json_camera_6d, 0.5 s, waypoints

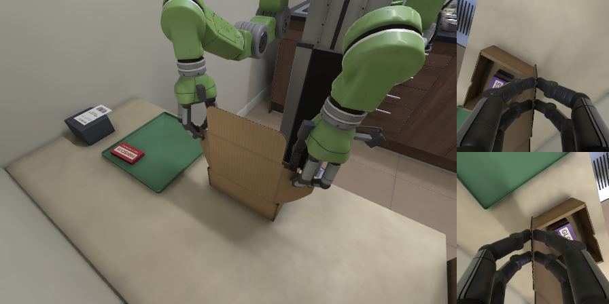R -69 -53 546, 6 79 60, 90 -31 32, 0, tips 18 -7 145, 18 6 144, -18 6 144, -18 -6 144. L 153 53 435, -13 70 70, -8 69 -72, 0, tips 18 9 145, 18 -3 144, -18 -6 143, -18 7 144. Base. Camera 542, -2 -70 -71
{"right": {"position": [-0.069, -0.053, 0.546], "rotation": [-0.438, -0.524, 0.731, 0.897, -0.306, 0.318], "gripper": 0.000, "thumb": [0.018, -0.007, 0.145], "index": [0.018, 0.006, 0.144], "middle": [-0.018, 0.006, 0.144], "ring": [-0.018, -0.006, 0.144]}, "left": {"position": [0.153, 0.053, 0.435], "rotation": [0.987, 0.155, 0.033, -0.085, 0.694, -0.715], "gripper": 0.000, "thumb": [0.018, 0.009, 0.145], "index": [0.018, -0.003, 0.144], "middle": [-0.018, -0.006, 0.143], "ring": [-0.018, 0.007, 0.144]}, "base": [0.000, 0.000, 0.000]}

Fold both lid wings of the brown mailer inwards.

{"right": {"position": [-0.053, -0.056, 0.550], "rotation": [-0.068, -0.587, 0.807, 0.998, -0.047, 0.050], "gripper": 0.000, "thumb": [0.018, 0.013, 0.133], "index": [0.018, -0.022, 0.127], "middle": [-0.018, -0.023, 0.126], "ring": [-0.018, 0.022, 0.126]}, "left": {"position": [0.152, 0.041, 0.447], "rotation": [0.946, -0.112, 0.304, 0.299, 0.663, -0.686], "gripper": 0.000, "thumb": [0.018, -0.010, 0.134], "index": [0.018, 0.025, 0.125], "middle": [-0.018, 0.019, 0.128], "ring": [-0.018, -0.018, 0.129]}, "base": [0.000, 0.000, 0.000]}
